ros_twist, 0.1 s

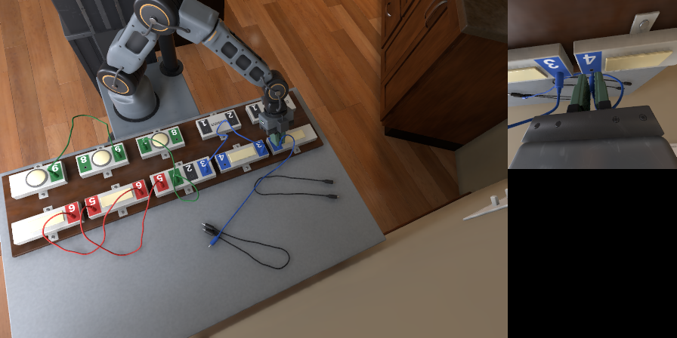R 412 378 58, 44 3 -90, -8 100 0, 11. Base. Camera 774 31 867, -33 26 -91, 41 91 11

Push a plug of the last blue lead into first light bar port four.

twist: {linear: {x: -0.001, y: -0.001, z: -0.026}, angular: {x: 0.00, y: 0.00, z: 0.00}}
gripper: {position: 0.000}
cmd_vel: {linear: {x: 0.000, y: 0.000}, angular: {z: 0.00}}
